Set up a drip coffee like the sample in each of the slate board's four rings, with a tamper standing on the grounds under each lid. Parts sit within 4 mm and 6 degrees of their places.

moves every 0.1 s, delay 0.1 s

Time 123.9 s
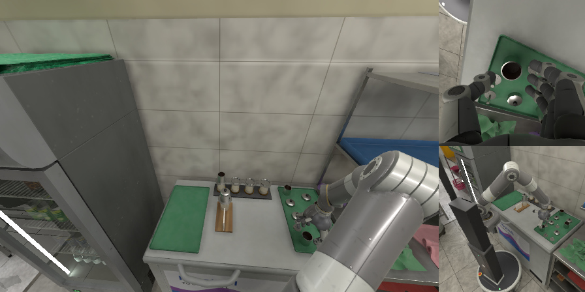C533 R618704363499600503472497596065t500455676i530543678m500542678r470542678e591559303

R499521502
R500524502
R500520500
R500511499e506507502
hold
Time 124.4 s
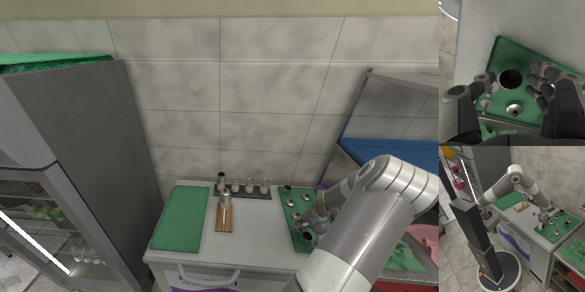C533 R618714363499600502472497596065t500455676i530543678m500542678r470542678e594565308

hold
hold
Rt500504500i500496500m500496500r500496500
Rt500505500i500495500m500495500r500495500
R501500499t500505500i500495500r500495500
Rt500505500i500495500m500495500r500495500
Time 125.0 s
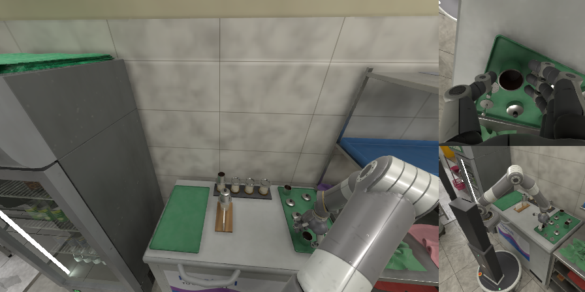C533 R618714363499600503472497596058t500458676i530539678m500539678r470539678e595565307

R500500500t500505500i500495500m500495500r500495500
Rt500505500i500495500m500495500r500495500
Rt500505500i500494500m500495500r500495500
Rt500500499i500494500m500500501r500495500
Rt500499500i500494500r500495500
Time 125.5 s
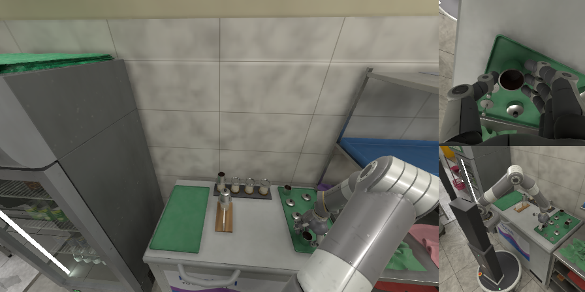C533 R618714363499600503472497596049t500463676i530532678m500535678r470532678e595565307

Ri500494500r500495500
Ri500494500m500500499r500495500
Ri500494500r500495500
Ri500494500r500495500
Ri500494500r500495500
